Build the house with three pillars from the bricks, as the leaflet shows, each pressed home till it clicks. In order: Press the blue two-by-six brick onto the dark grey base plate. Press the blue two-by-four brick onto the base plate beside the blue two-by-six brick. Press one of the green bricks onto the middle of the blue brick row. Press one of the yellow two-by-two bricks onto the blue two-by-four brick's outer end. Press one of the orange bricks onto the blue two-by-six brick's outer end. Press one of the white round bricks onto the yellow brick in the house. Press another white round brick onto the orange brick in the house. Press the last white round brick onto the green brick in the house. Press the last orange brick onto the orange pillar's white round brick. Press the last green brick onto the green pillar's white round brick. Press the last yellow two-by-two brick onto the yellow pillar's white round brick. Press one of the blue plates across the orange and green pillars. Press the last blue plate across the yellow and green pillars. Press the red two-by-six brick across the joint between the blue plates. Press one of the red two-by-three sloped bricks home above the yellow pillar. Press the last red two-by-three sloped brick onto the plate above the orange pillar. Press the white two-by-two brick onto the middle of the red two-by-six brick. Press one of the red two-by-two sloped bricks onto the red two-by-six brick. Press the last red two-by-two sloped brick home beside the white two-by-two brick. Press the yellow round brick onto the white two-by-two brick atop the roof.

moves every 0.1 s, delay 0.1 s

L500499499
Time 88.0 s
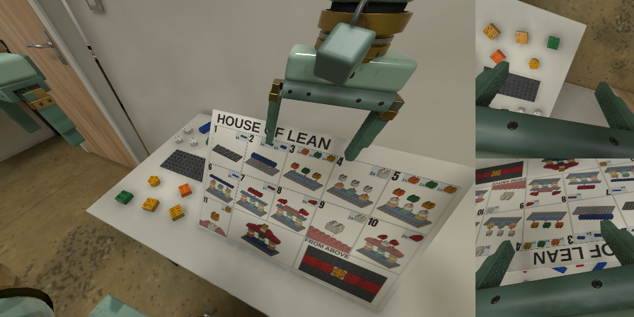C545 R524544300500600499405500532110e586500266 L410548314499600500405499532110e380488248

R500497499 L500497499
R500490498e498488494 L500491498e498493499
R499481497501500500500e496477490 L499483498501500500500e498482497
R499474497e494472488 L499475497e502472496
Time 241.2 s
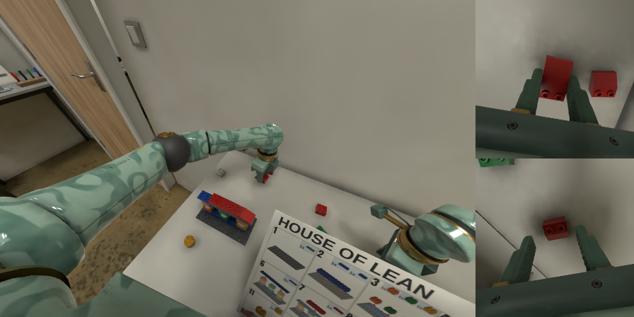C545 R590628279500600500578501562052e630545226 L519632354500600500563500578031e456567322

L463474508499497500500
L454478510499496500500e457484508
L450483509499495501500
L448485506499495501500
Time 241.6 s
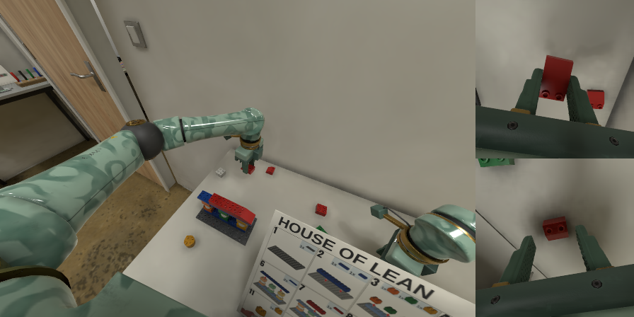C545 R590628279500600500578501562052e630545226 L502622357500600501559499581031e440561326

L448485499499495500500
L451484489499495500500
L457484475499495501500
L465485464498496501500
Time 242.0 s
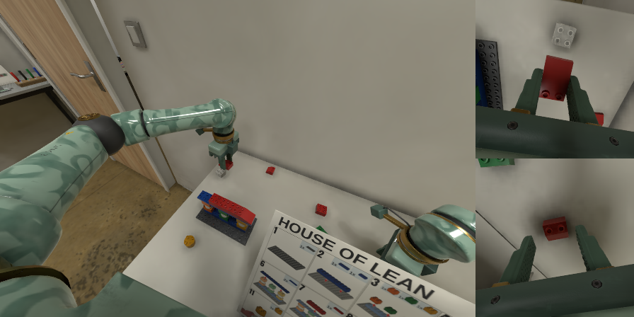C545 R590628279500600500578501562052e630545226 L481615355500600500553500585031e419556325

R500500499 L473486456498496501500
L480487452499495501500
L484490453499496501500
L487493457498497500500
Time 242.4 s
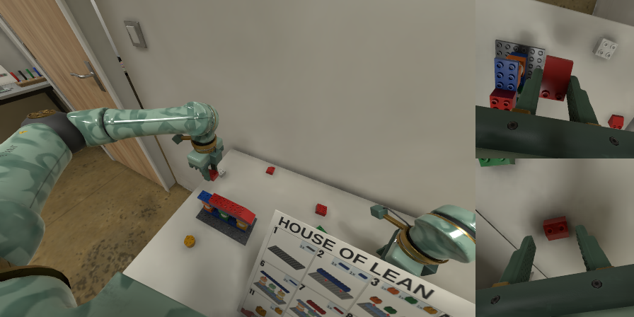C545 R590628279500600500578501562052e630545226 L471609336500600500547500588031e403552319

L490498464498498500500
L492501470499498501500
L494505480
L497507489499499500500
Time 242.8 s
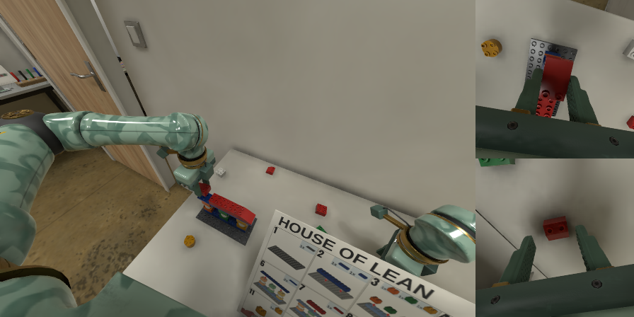C545 R590628279500600500578501562052e630545226 L467609322499600499544501590031e397550316

L499505495
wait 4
L500500500
hold
L500500500
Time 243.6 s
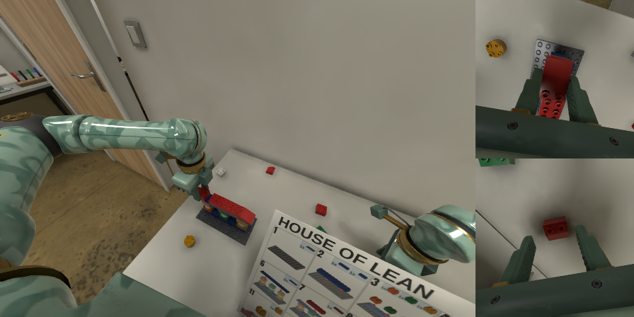C545 R590628279500600500578500562052e630545226 L467611321500600498544502590031e396551315

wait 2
L505503501501501500500
L509506503501502500500
L508507502
L504505499
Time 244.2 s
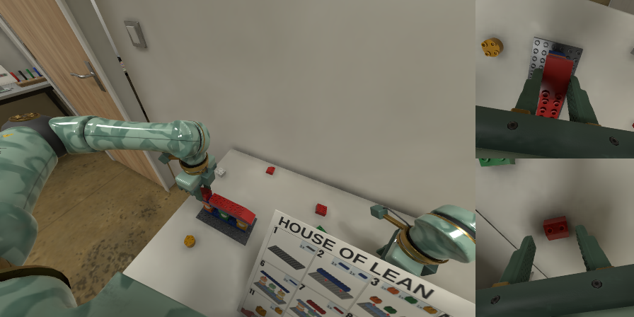C545 R590628279500600500578500562052e630545226 L469612322499600499545501589031e398552317

L501503498
L500502499
L500502500
L500503500
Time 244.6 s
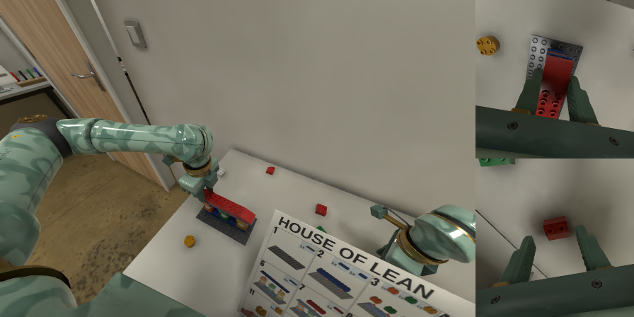C545 R590628279500600500578500562052e630545226 L470614321499600499545501589031e399553317

L500505500
L500507500
L500509500
L500511500
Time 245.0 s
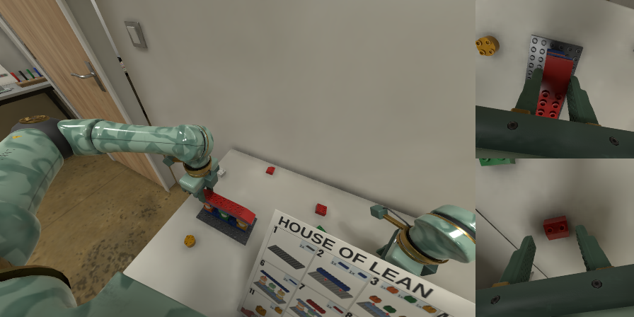C545 R590628279500600500578500562052e630545226 L470615322499600499545501589031e399554317

hold
hold
hold
L500504500
L500500500
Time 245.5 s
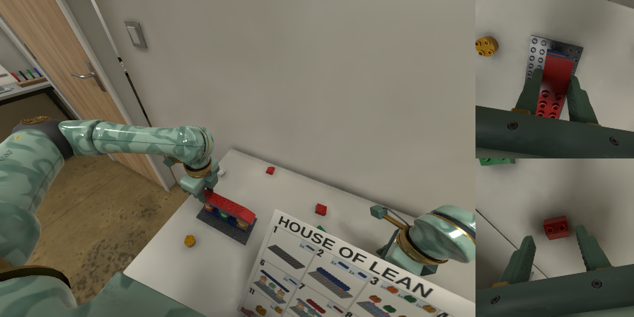C545 R590628279500600500578500562052e630545226 L470615322499600499545501589031e399554317

L500499500
L500499500500500500521
hold
hold
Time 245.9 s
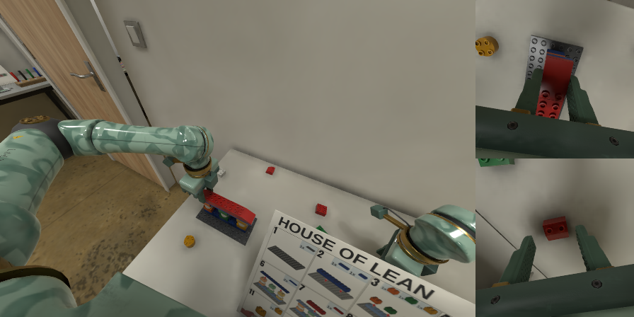C545 R590628279500600500578500562052e630545226 L470615321499600499545501589042e399554317

hold
hold
hold
L499491500500499500500
L499482501500497500500
